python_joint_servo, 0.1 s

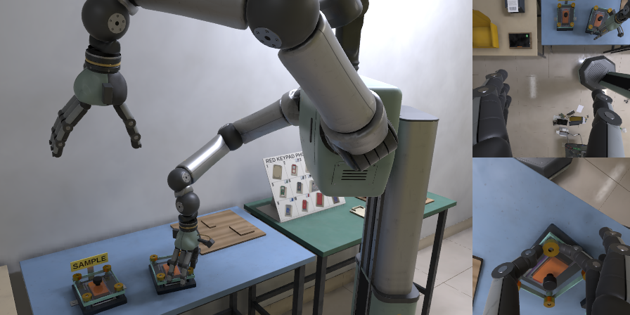R joints 58 34 -87 89 -73 -26 77, 468 -167 843, 0 0 -100, 43 90 0, 22, tips 0 -21 145, 23 79 144, 0 19 146, -23 85 142. L joints 143 37 -124 86 -79 39 164, 591 258 1387, 20 -17 -97, -87 -49 -9, 126, tips 0 76 145, 23 -74 147, 0 -74 147, -23 -74 147. Torso joints 882. Base. Camera 337 1012 1588, -2 -96 -29, -100 1 1
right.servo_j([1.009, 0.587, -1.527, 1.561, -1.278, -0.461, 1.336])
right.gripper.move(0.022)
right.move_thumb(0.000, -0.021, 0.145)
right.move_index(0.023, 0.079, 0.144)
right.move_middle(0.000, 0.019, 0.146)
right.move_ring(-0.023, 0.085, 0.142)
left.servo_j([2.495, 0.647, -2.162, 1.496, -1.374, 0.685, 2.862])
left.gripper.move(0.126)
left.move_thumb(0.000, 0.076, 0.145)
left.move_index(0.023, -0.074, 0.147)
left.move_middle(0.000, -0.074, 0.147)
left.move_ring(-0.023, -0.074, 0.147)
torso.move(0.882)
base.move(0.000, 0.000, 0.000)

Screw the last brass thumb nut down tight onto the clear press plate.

right.servo_j([1.017, 0.585, -1.540, 1.560, -1.273, -0.454, 1.228])
right.gripper.move(0.024)
right.move_thumb(0.000, -0.021, 0.144)
right.move_index(0.023, 0.081, 0.144)
